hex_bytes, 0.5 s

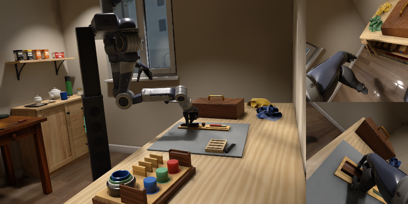R 180 410 1416, 7 100 1, 45 -4 89, 17, tips 17 24 107, 17 67 107, 6 45 62, -10 43 56, -22 42 51. L -77 168 1908, 0 100 0, -84 0 -54, 96, tips 15 12 123, 21 -106 124, 4 -106 125, -13 -107 122, -28 -104 102. Base. Camera 432, -2 18 98, 100 9 0

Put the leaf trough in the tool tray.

7F17FE84080989D809FBE8008008007FE81080A800800800800800800800800800800800800800800800000800800800800800800800800800800800800800800800800800800
